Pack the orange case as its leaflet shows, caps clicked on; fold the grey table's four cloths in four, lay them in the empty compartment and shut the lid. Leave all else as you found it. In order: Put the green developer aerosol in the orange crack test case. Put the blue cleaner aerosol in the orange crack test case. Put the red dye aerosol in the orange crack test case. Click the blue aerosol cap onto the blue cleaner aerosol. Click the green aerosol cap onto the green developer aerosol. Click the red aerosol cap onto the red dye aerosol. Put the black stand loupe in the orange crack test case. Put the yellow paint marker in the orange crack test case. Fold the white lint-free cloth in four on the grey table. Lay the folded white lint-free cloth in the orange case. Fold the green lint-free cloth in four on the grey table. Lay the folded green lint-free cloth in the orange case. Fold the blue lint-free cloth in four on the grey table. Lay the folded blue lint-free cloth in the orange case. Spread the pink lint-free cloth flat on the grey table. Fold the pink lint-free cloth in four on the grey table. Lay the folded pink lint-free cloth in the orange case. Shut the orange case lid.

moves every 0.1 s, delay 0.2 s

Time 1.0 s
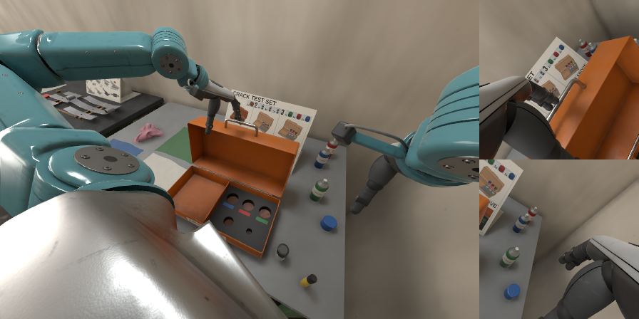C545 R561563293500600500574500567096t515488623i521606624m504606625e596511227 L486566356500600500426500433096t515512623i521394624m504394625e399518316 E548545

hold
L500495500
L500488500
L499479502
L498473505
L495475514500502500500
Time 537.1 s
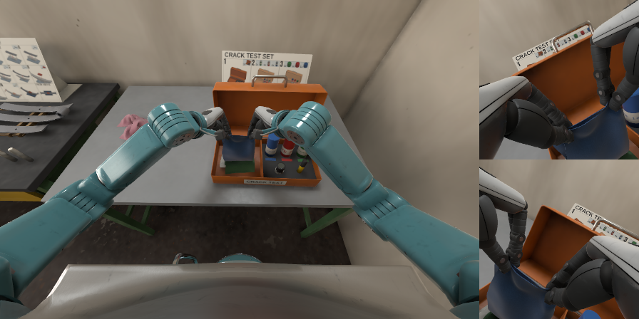C554 R508592341464592516490479597000t514537625i520548625m503547626e581590278 L488593342536592516490521403000t515461626i521450626m505451627e410585280 E500554

R500514487 L499515487501500500500
R501514487 L499515487
R501514488e508505488 L499514487
R501514488501499500500 L499514488
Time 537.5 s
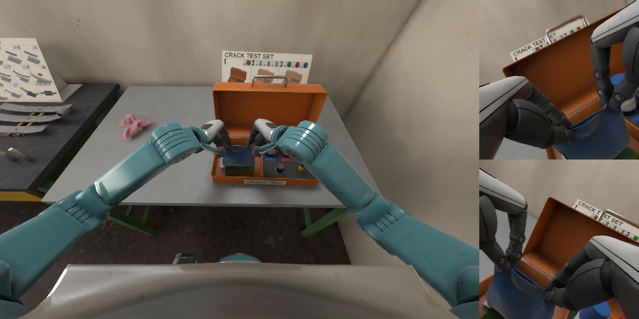C554 R508598336464592516490479597000t514537625i520548625m503547626e583594272 L488599336536592517490522403000t515461626i521450626m505451627e408589275 E500554

R501512489 L499514489501500501500
R501510491 L499511491
R501507494 L499508494
R500503497 L499504497
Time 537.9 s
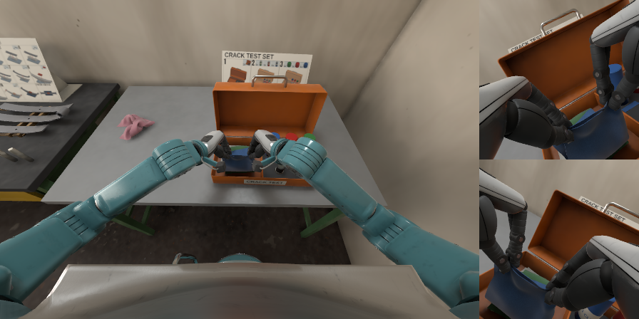C554 R508603331464592517489478597000t514537625i520548625m503547626e586596267 L488605331536592517490522403000t515461626i521450626m505451627e406592269 E500554

hold
R501500500
hold
hold
hold
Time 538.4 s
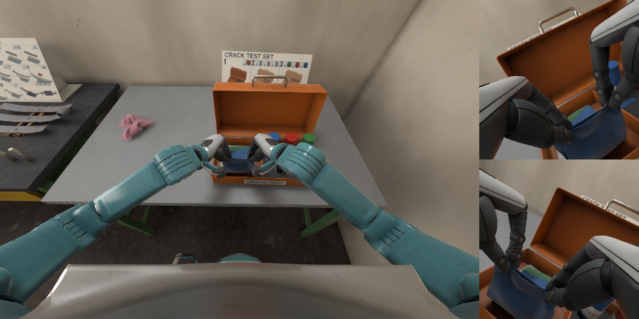C554 R508605329464592517489478597000t514537625i520548625m503547626e586597265 L488606330536592518490523403000t515461626i521450626m505451627e406593267 E500554

R501501504499501500500 L499502504499500500500
R501502508498501500500 L499503507498500500500
R500504511497500500500 L499504511496500500500
R500505513496500500500 L498506514495500500500
R501506516495500500500 L499507516495500500500
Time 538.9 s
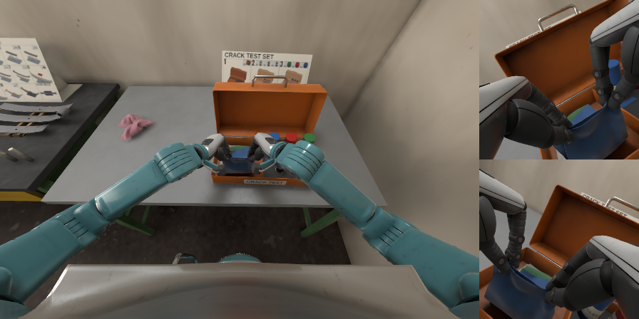C554 R508606331464592515490480597000t514537625i520548625m503547626e586597265 L488607331536592516490521403000t515461626i521450626m505451627e406592268 E500554

R501507516494500500500 L499507517495500500500
R500508516494500500500 L499508517494500500500
R500508516494500500500 L499508516494500500500
R500508517494500500500 L499509515494500500500
